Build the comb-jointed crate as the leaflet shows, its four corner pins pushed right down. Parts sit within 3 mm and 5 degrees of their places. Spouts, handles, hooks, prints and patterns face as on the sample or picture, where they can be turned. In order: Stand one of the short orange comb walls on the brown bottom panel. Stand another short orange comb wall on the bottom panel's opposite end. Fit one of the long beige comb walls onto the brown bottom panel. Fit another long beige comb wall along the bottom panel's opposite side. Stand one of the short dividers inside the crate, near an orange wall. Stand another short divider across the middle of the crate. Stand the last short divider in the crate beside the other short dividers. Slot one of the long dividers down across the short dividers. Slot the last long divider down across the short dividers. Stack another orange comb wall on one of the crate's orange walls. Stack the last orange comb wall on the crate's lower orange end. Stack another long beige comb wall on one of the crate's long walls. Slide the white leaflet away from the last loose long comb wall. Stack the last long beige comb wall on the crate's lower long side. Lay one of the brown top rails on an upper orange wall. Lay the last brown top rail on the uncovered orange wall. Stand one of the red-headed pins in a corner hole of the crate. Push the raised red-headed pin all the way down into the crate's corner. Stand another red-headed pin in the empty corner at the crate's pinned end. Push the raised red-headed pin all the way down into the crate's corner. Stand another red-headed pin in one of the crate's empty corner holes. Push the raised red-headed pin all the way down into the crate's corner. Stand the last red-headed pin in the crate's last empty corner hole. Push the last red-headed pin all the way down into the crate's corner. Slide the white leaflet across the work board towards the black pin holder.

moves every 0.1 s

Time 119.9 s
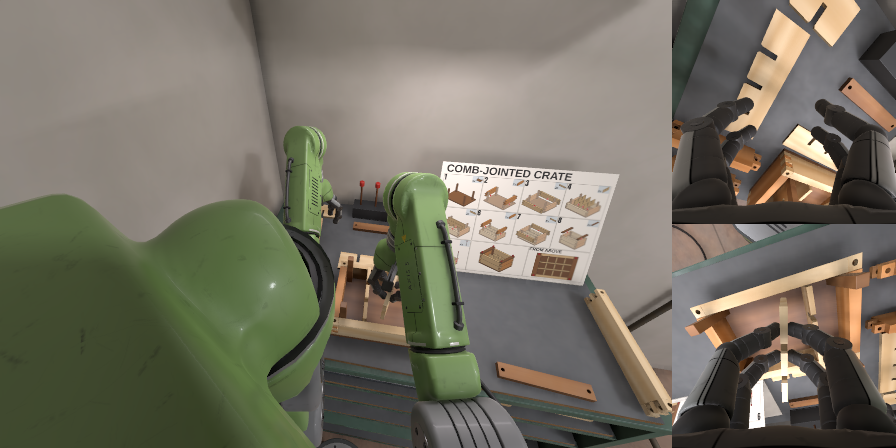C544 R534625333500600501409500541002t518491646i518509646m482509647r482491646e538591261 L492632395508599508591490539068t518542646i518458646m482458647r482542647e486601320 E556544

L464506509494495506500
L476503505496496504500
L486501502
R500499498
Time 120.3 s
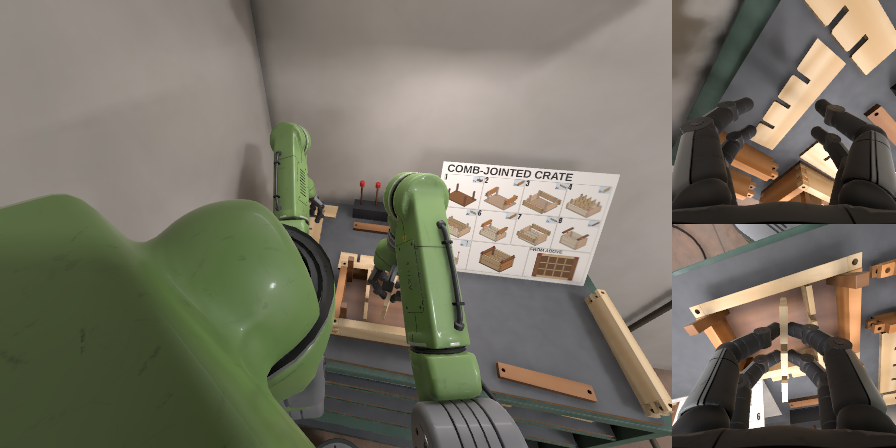C544 R534625333500600500409500541002t518491646i518509646m482509647r482491646e538591260 L479635398501600500589499546068t518542646i518458646m482458647r482542647e483597325 E556544

Re499483498 L499499499500500501500
hold
hold
hold
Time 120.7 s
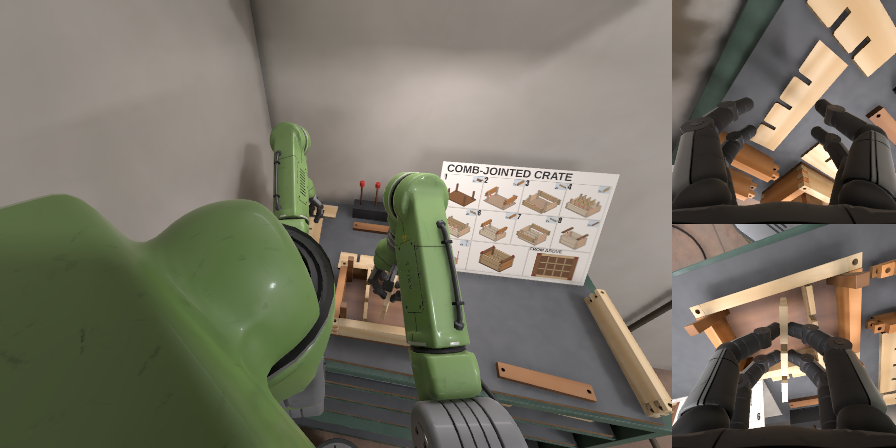C544 R534625333500600500409500541002t518491646i518509646m482509647r482491646e538591261 L478635399500600500589500546068t518542646i518458646m482458647r482542647e483597326 E556544

hold
hold
R500499497 L500498497
hold
Re500483497
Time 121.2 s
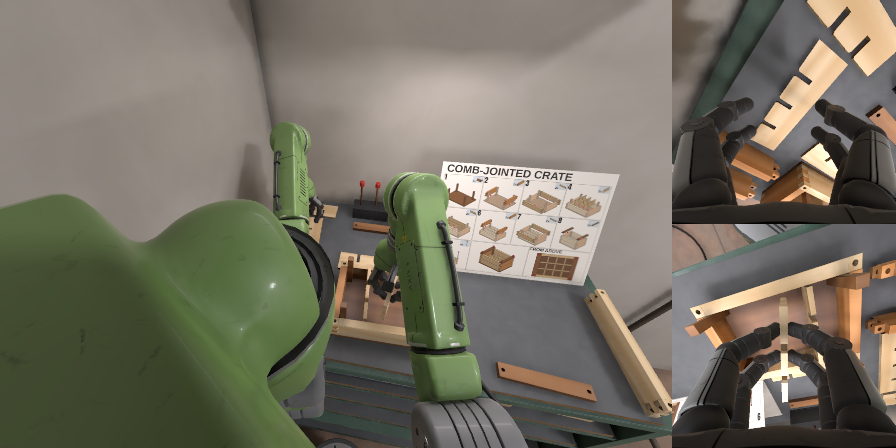C544 R534625333500600500409500541002t518491646i518509646m482509647r482491646e538591260 L478635399500600500589500546068t518542646i518458646m482458647r482542647e483597325 E556544

R500499498
Re501483497
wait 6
Rr500523487
hold
R500502498499500500500
R499506497499500501500
R499510498e501505501
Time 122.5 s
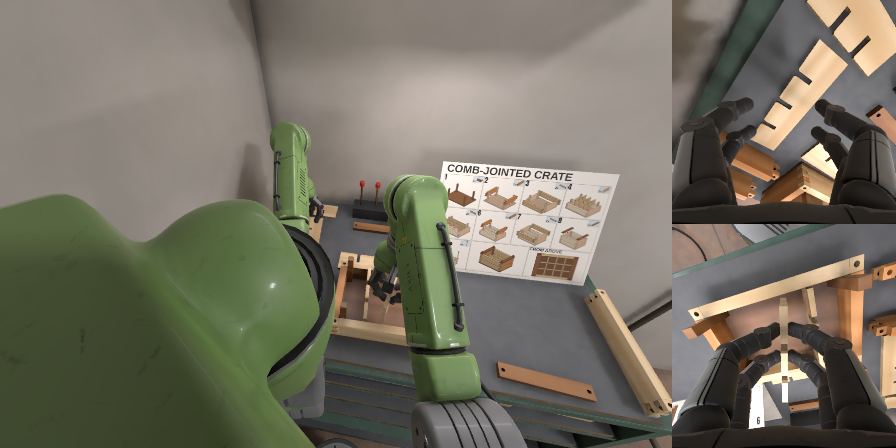C544 R534627333499600499409500541002t518491646i518509646m482509647r482491646e538591260 L478635399500600500589500546068t518542646i518458646m482458647r482542647e483597325 E556544

R500514498500499500500e500506500
R501516498500495500500e500506499
R502516497500491500500e501506498
R503514497500488500500e501503496 Le500501502
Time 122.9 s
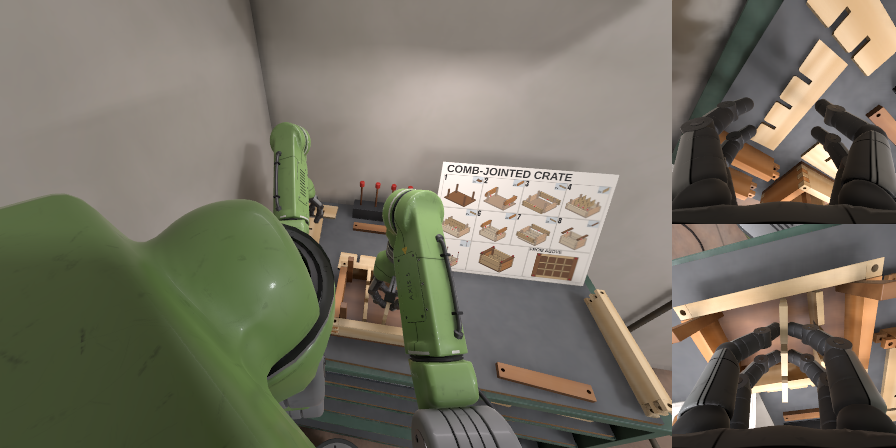C544 R535634332499600499406500533002t518491646i518509646m482509647r482491646e538594259 L478635399500600500589500546068t518542646i518458646m482458647r482542647e483597325 E556544

R503515497501487500500e501505497
R502513498501488500500
R502510498500490500500
R501506498500494500500
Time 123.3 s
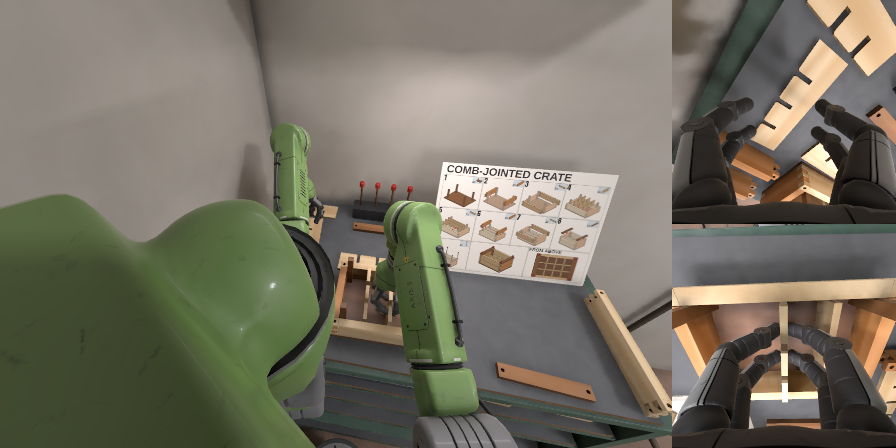C544 R536640332499600499402500518002t518491646i518509646m482509647r482491646e539596258 L478636399500600500589500546068t518542646i518458646m482458647r482542647e483598325 E556544

R500505498
R500503498
R500501498
hold
hold
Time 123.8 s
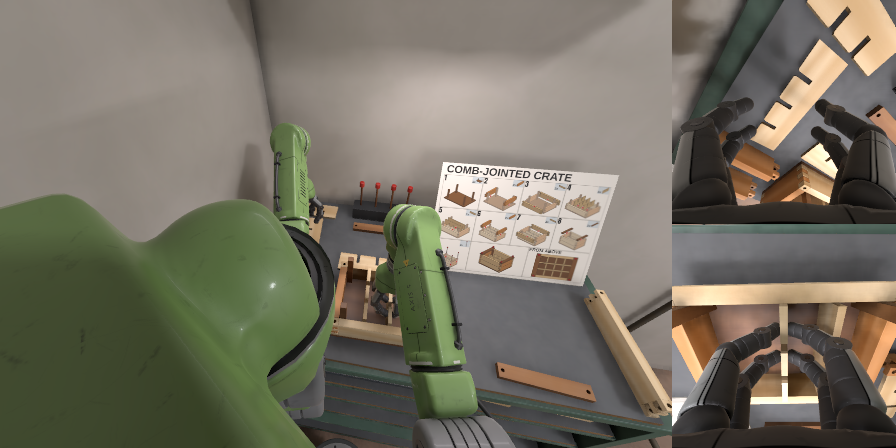C544 R536641332499600499401499516004t518491647i518510646m482510647r482490646e539598258 L478636399500600500589500546068t518542646i518458646m482458647r482542647e483598325 E556544

Rt500509496i500487494m500487494r500513494
Rt500501500i500499500m500499500r500501500
Rt500499500i500501500m500501500r500499500
Rt500499500i500501500m500501500r500499500
Rt500498499i500501499m500501499r500499499
Rt500498499i500502499m500502499r500498499
R500500499t500495500i500505500m500505500r500495500
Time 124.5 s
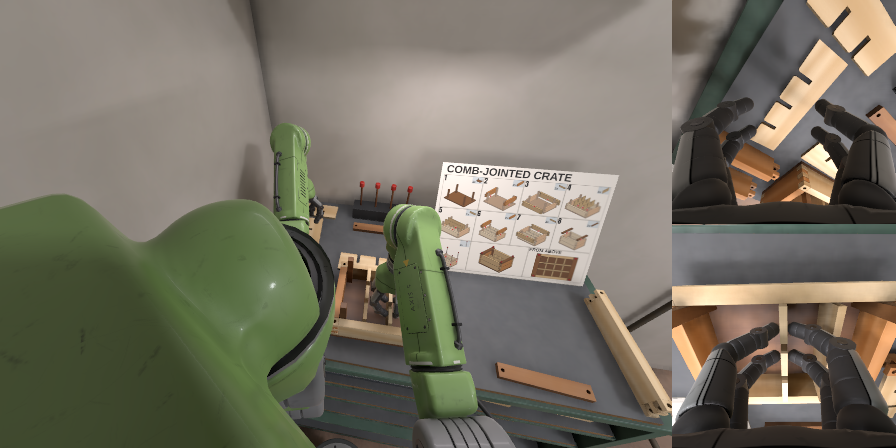C544 R536641332499600499401499517009t518488646i518512646m482512646r482488646e539598257 L478636399500600500589500546068t518542646i518458646m482458647r482542647e483598325 E556544

Rt500496500i500503500m500504500
Rt500498500r500498500
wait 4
Rr500500501
hold
hold
R500494498 L499499500501498500500t500495500i500505500m500505500r500495500
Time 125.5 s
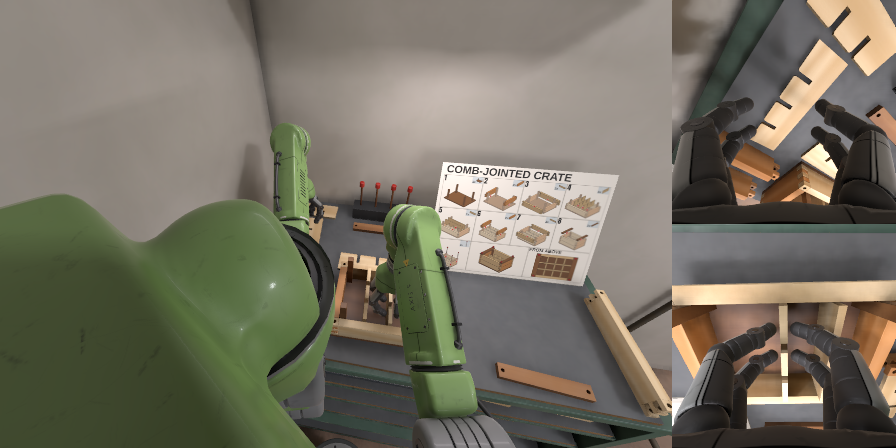C544 R536641332499600499401499517015t518484646i518515646m482516646r482485647e539598258 L478636399500600500589500546068t518542646i518458646m482458647r482542647e483598325 E556544

R500489498 L498500504503496501500t500489500i500511500m500511500r500489500
R500482498e500496502 L496501509504493503500t500488500i500512500m500512500r500488500e501504503
R499478498 L495502513506491504500t500488500i500512500m500512500r500488500e501505505
R499476499 L494503517507488504500t500489500i500511500m500512500r500488500
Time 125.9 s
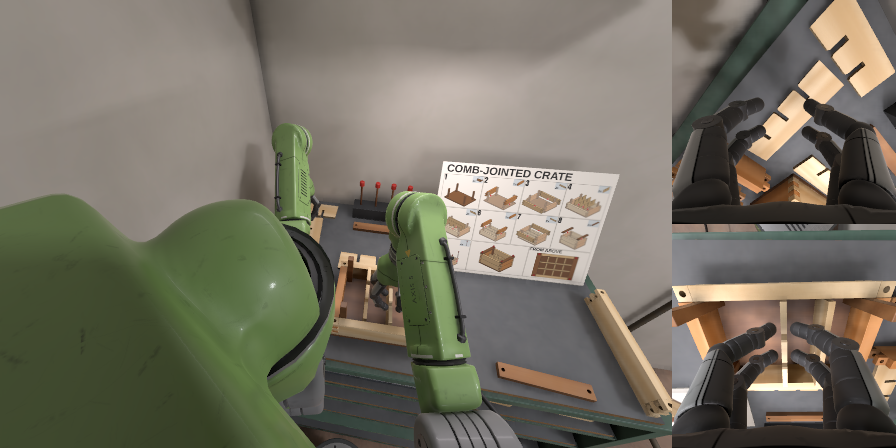C544 R536633332499600499401499517015t518484646i518515646m482516646r482485647e539595258 L476636404495600506583500556039t518527646i518472646m482472647r482529647e483599327 E556544

R500478499e500475503 L493504520508486505500t500497500i500505500m500505499r500495499
R500485499e500479500 L493504521508485507500t500489497i500516496m500517495r500483495
R500494498e500491501 L494503521508485507500t500497500i500503500m500503500r500496500e503507507
L493504521508485508500t500495499i500507499m500507499r500493499
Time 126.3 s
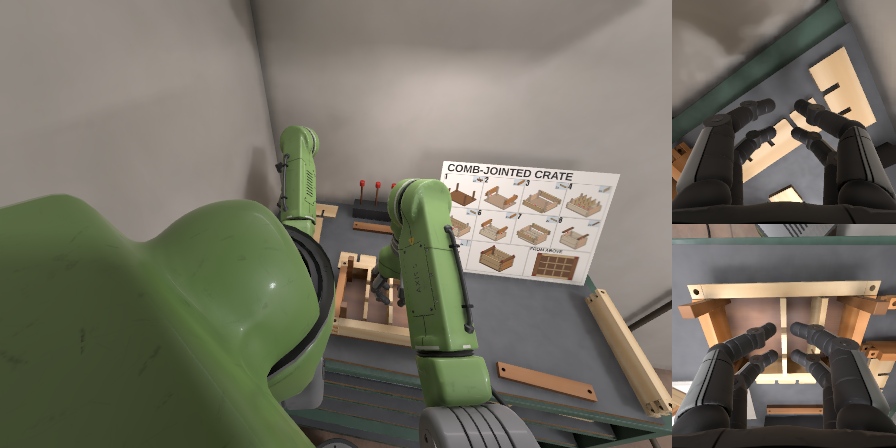C544 R536628332499600499401499517015t518484646i518515646m482516646r482485647e539588258 L473638413484598515569500573021t518519645i518482645m482482645r482518645e485603331 E556544

L493503522508485508500t500489497i500516495m500515495r500485495
L493504522507485508500t500502501i500497501m500497501r500503501
L493503522506485509500m500492503
L493504522506485509500r500511504
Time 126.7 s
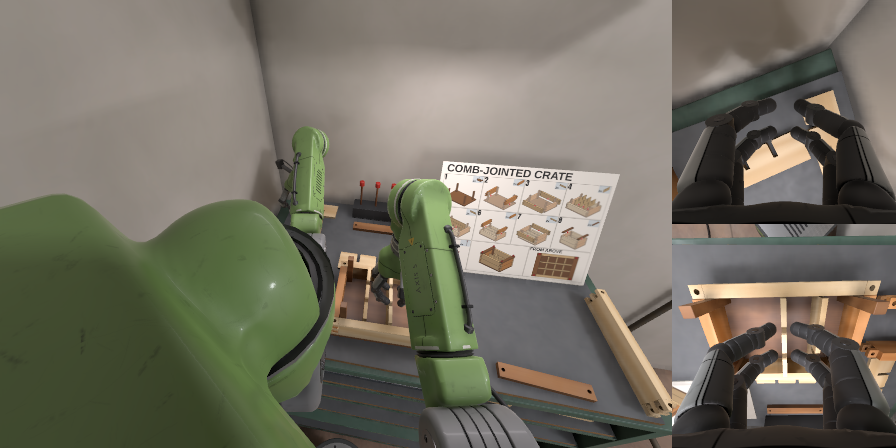C544 R536628332499600499401500517015t518484646i518515646m482516646r482485647e539588258 L470640424469593518551501586022t518519646i518482646m482482646r482518646e487603337 E556544

L493505522506485509500
L493505522505484510500
L494503522504485510500
L494503519503487509500
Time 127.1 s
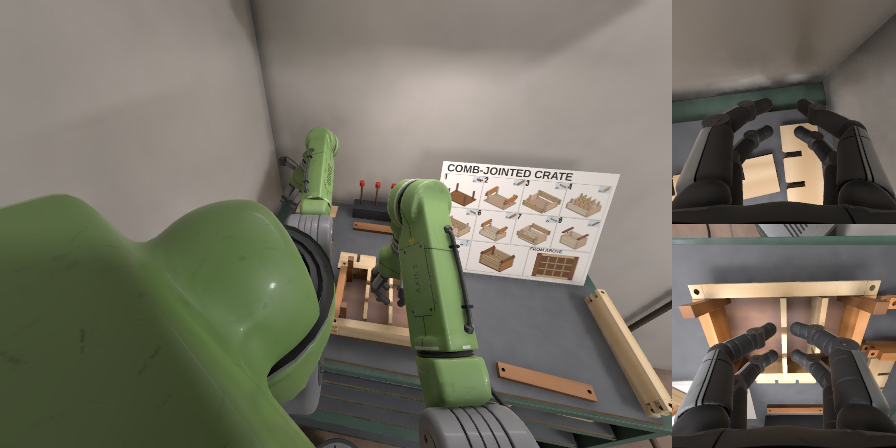C544 R536628332499600499401499517015t518484646i518515646m482516646r482485647e539588258 L467642434453587514530501595026t518521646i518479646m482479647r482521647e491600347 E556544

L494502516503489508500
L496501511502492506500
L497500506502495504500
L499499501
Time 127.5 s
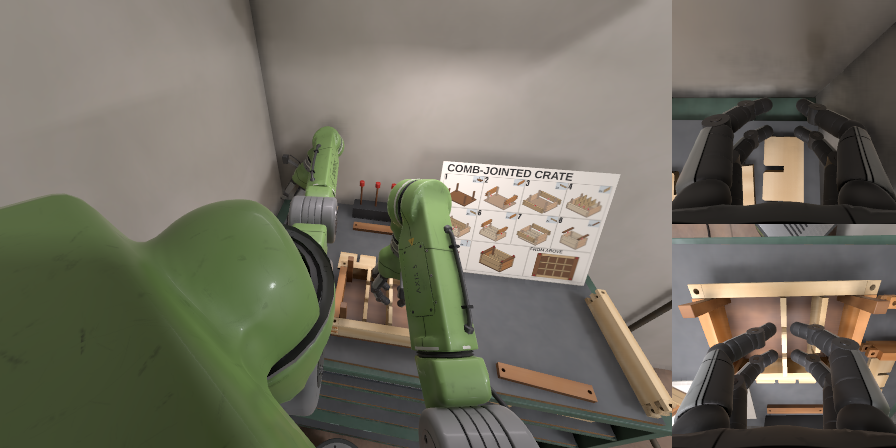C544 R536628332499600499401499517015t518484646i518515646m482516646r482485647e539588258 L465643438445583511520500598026t518521646i518479646m482479647r482521647e493593354 E556544

hold
L500498498
hold
hold
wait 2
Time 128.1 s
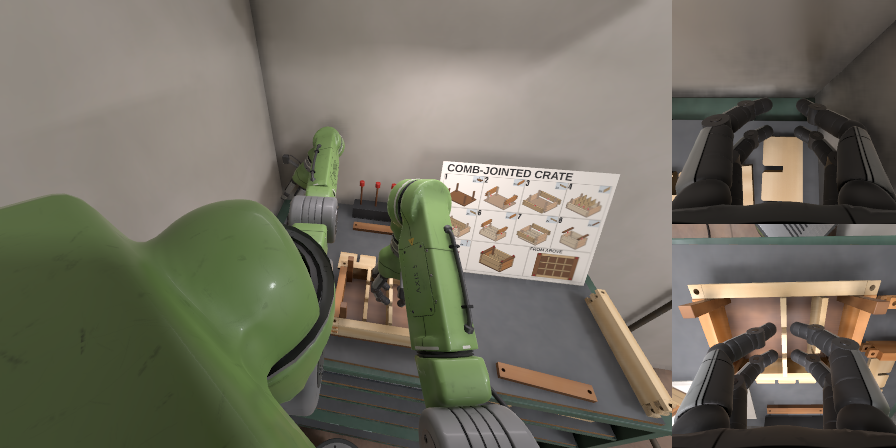C544 R536628332499600499401499517015t518484646i518515646m482516646r482485647e539588258 L465643438445583511520500598026t518521646i518479646m482479647r482521647e493593354 E556544

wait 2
L499503498
L499508498
L499513498
L500514498
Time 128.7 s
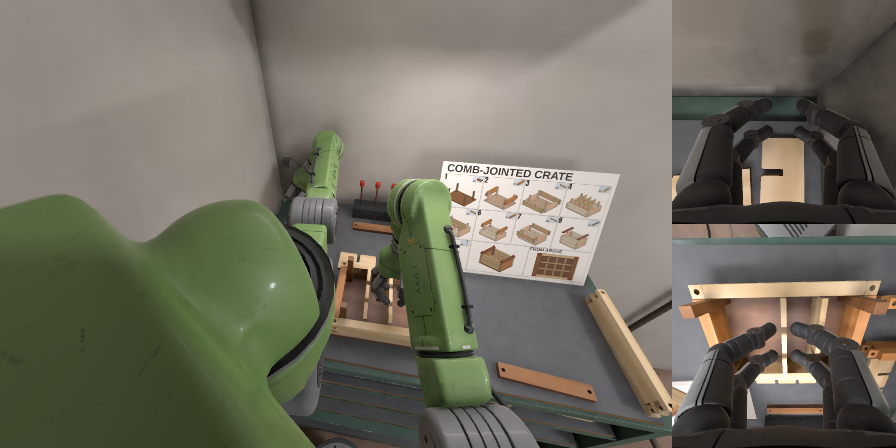C544 R536628332499600499401499517015t518484646i518515646m482516646r482485647e539588258 L465647438445583511520500598026t518521646i518479646m482479647r482521647e493595354 E556544

L500512498500500499500
L501508497
L504503496
L508500496
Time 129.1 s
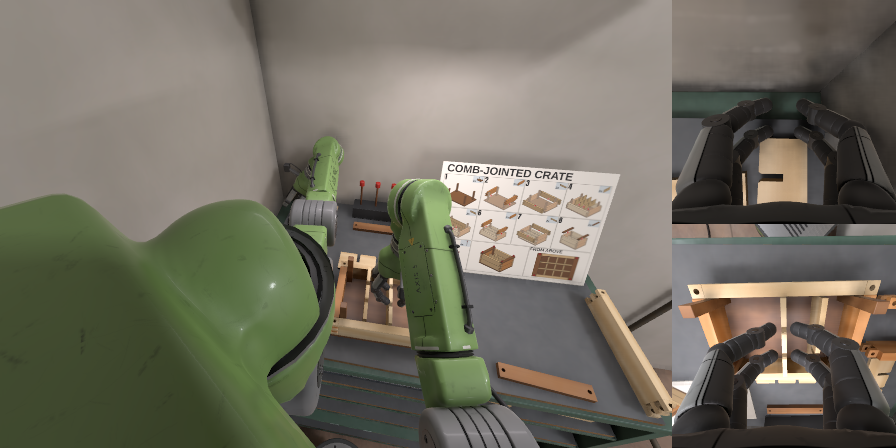C544 R536628332499600499401499517015t518484646i518515646m482516646r482485647e539588258 L465651438446583511520500598026t518521646i518479646m482479647r482521647e493596354 E556544

L512500495
L516500495
L517499494
L517499494
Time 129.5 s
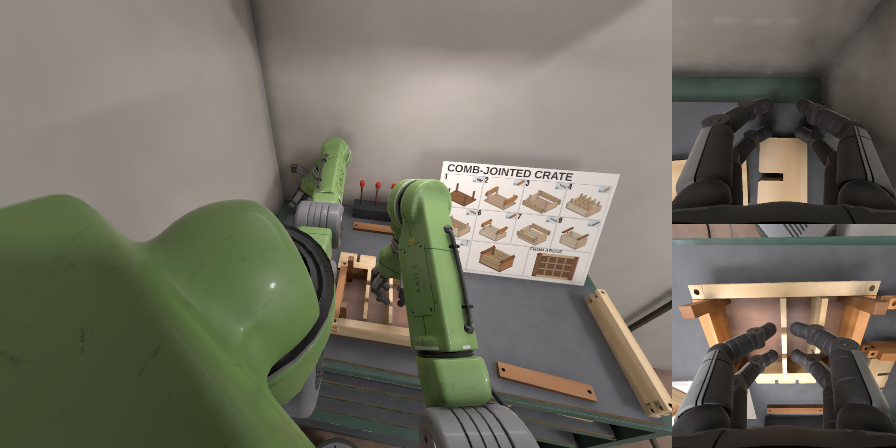C544 R536628332499600499401499517015t518484646i518515646m482516646r482485647e539588258 L472651437446583511520500598026t518521646i518479646m482479647r482521647e496597353 E556544

L514499495
L511499496
L506495497
L502490497
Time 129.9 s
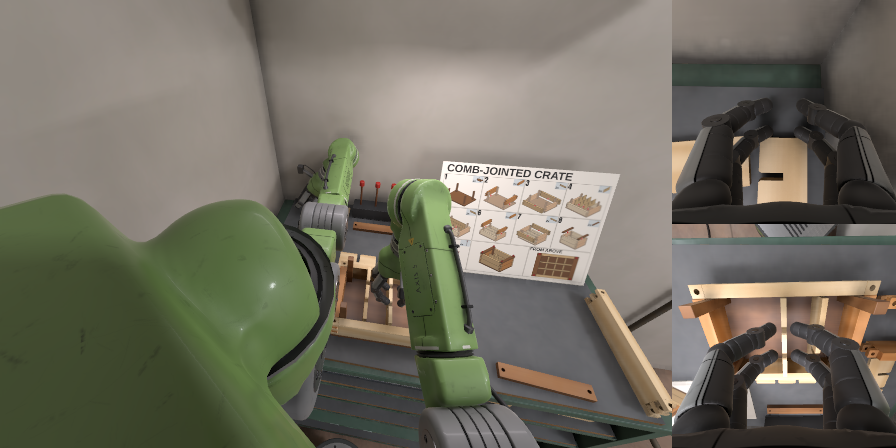C544 R536628332499600499401499517015t518484646i518515646m482516646r482485647e539588258 L476651436446583511520500598026t518521646i518479646m482479647r482521647e498597352 E556544

L500486498
L499487498
L499491498
hold
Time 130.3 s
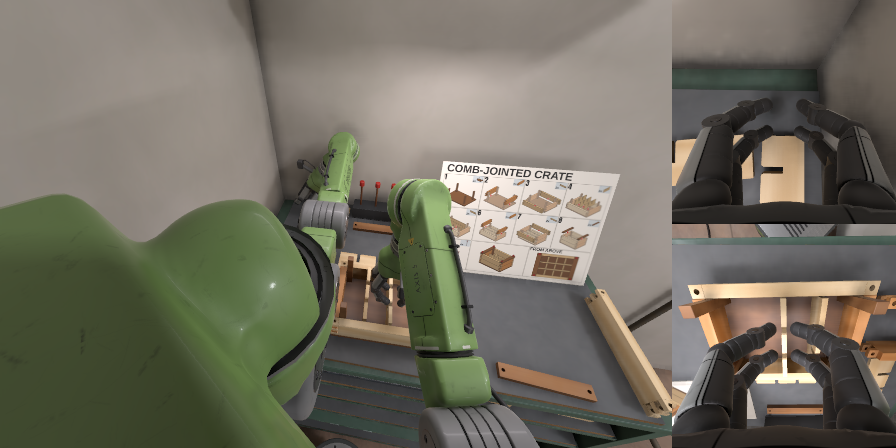C544 R536628332499600499401499517015t518484646i518515646m482516646r482485647e539588258 L476646436446583511520500598026t518521646i518479646m482479647r482521647e498595352 E556544

hold
hold
hold
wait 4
L504499497500500498500t500505500i500495500m500495500r500505500
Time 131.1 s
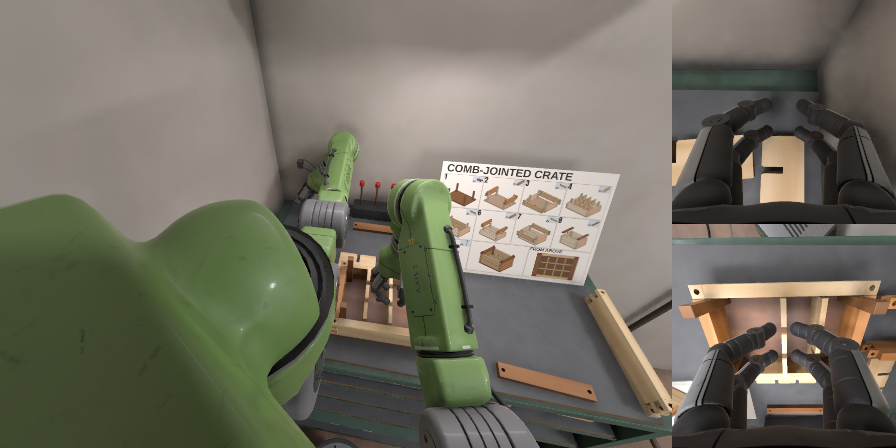C544 R536628332499600499401499517015t518484646i518515646m482516646r482485647e539588258 L477646436446583511520500598026t518521646i518479646m482479647r482521647e498595352 E556544

L509498496499500495500t500511500i500489500m500489500r500511500
L516497494498500491500t500515500i500485500m500484500r500516500
L522497492498500487500t500517500i500482500m500482500r500518500
L527497491497500484500t500514500i500485500m500485500r500515500
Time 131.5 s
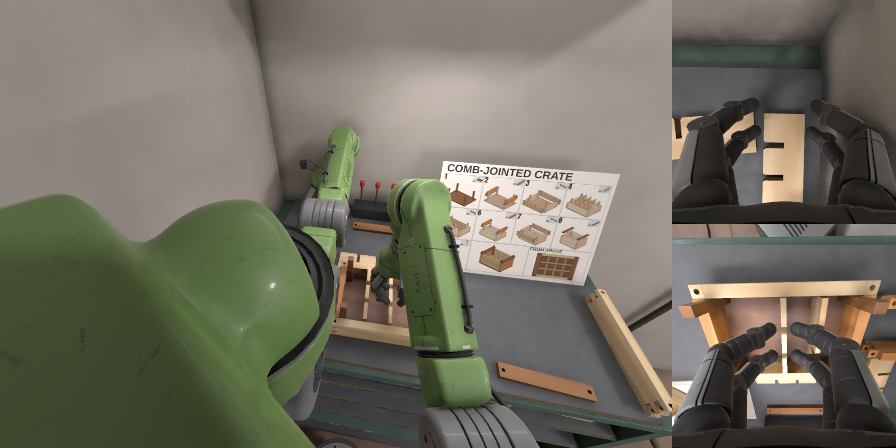C544 R536628332499600499401499517015t518484646i518515646m482516646r482485647e539588258 L485646434459591508520500598061t518539647i518462646m482461647r482539647e498594352 E556544

L530497491496500482500t500510500
L532496491496500481500t500506500
L532497491497500480500t500504500
L529497492497499482500
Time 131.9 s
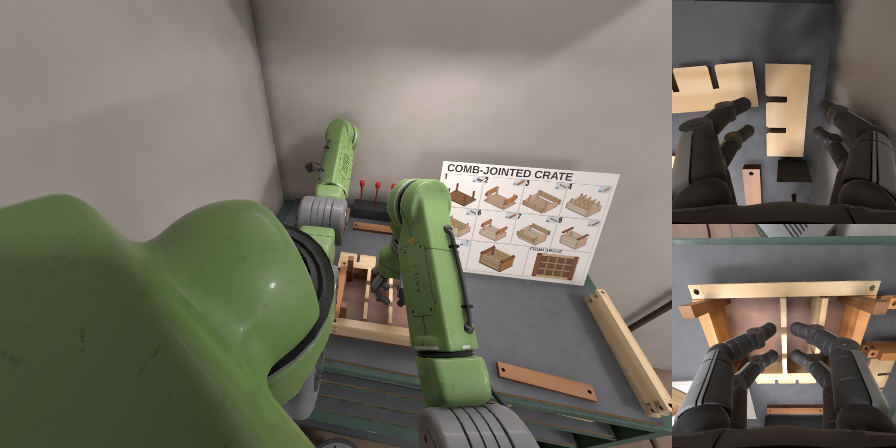C544 R536628332499600499401499517015t518484646i518515646m482516646r482485647e539588258 L499646431485599504520500598076t518547647i518455646m482455647r482545647e497593352 E556544

L525497493497500484500t500499500
L518498493497500488500t500498500
L511498494498500493500
L505498496500500496500
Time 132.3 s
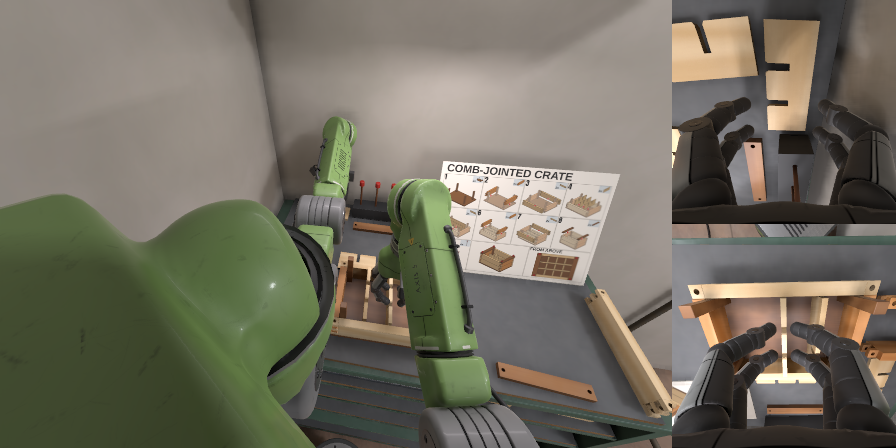C544 R536628332499600499401499517015t518484646i518515646m482516646r482485647e539588258 L506645429499600500520500598074t518545647i518455646m482455647r482545647e496592352 E556544

hold
hold
hold
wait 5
L500503498
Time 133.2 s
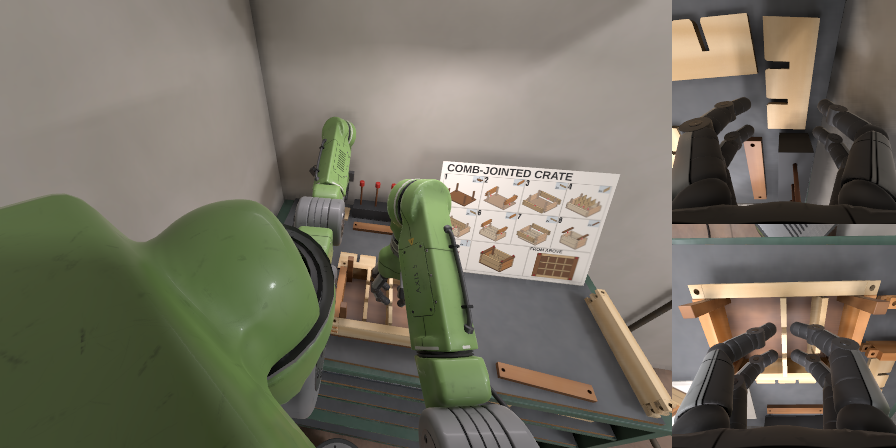C544 R536628332499600499401499517015t518484646i518515646m482516646r482485647e539588258 L506645429500600500520500598074t518545647i518455646m482455647r482545647e496593352 E556544

L500509498
L500514498499500500500
L500516499
L500513499
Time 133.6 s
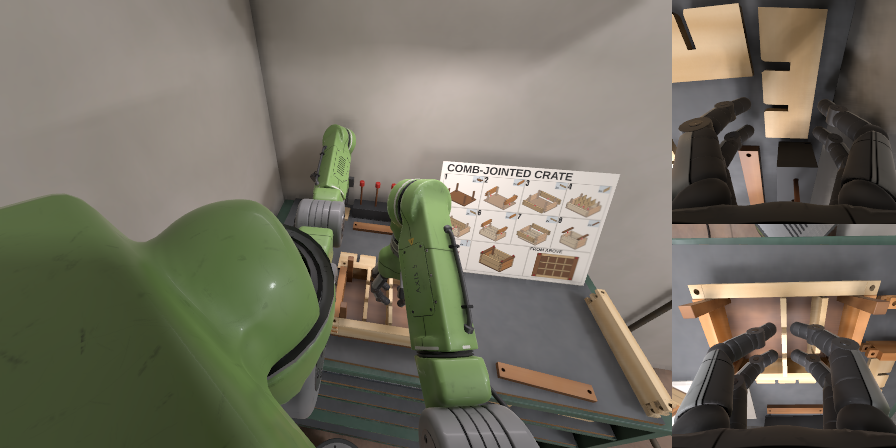C544 R536628332499600499401499517015t518484646i518515646m482516646r482485647e539588258 L507651429500600499520501598074t518545647i518455646m482455647r482545647e496595353 E556544

L500509498
L500504497
hold
hold
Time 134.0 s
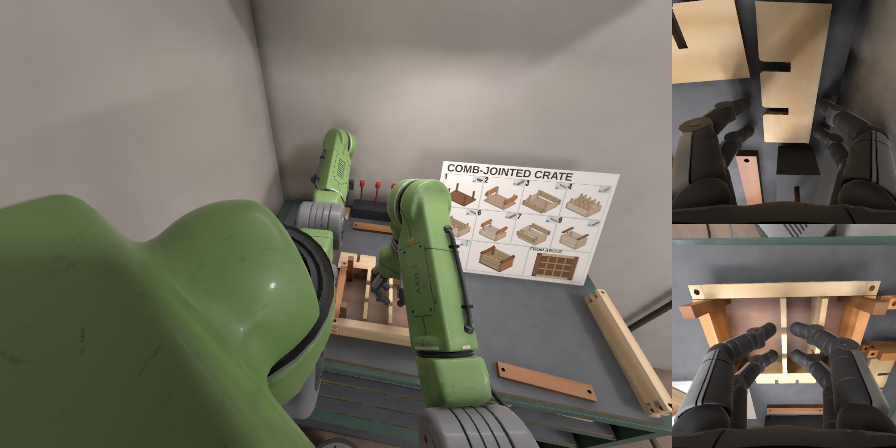C544 R536628332499600499401499517015t518484646i518515646m482516646r482485647e539588258 L507653429500600500519500598074t518545647i518455646m482455647r482546647e496596352 E556544

hold
Lt500497500i500503500m500502500r500497500
Lt500495500i500505500m500505500r500495500
Li500505500
Lt500495500i500505500m500505500r500495500
